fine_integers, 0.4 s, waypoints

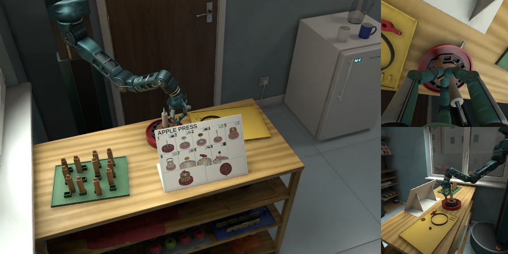R 532 372 139, 9 -14 -99, -23 -97 11, 4, tips 0 -11 152, 8 4 151, -10 6 152. Base. Camera 1909 -59 1344, -71 26 -65, 35 94 -1
53166,37165,13941,29924,-3412,1597,444,0,-1132,15178,767,443,15097,-985,569,15243,0,0,0

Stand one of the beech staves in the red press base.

53178,37109,14478,29897,-3408,1521,309,0,-1132,15175,917,493,15148,-841,472,15134,0,0,-3
